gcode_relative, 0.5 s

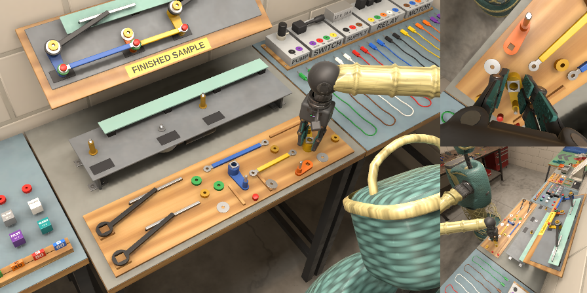R 584 -419 49, 0 0 -100, 91 41 0, 30. Camera -17 416 1120, 51 -42 -75, -61 -79 3

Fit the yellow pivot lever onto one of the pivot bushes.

G91 G1 X0.9 Y1.2 Z22.0 A0.1 B0.1 C-1.0 S0.3
